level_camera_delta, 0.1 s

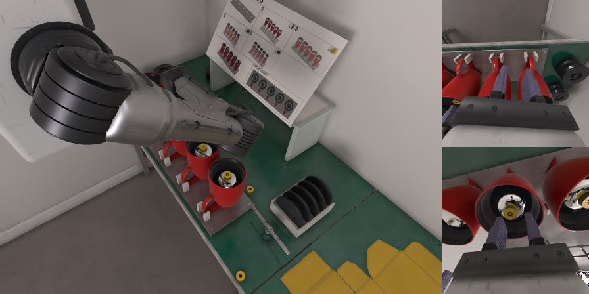R -142 712 714, 0 100 0, 57 0 -82, 36. L -409 692 814, 0 100 0, -39 0 92, 28. Base. Camera 1691, 0 78 63, 100 0 0

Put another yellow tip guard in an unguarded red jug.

R510482460500504500500 L500500500
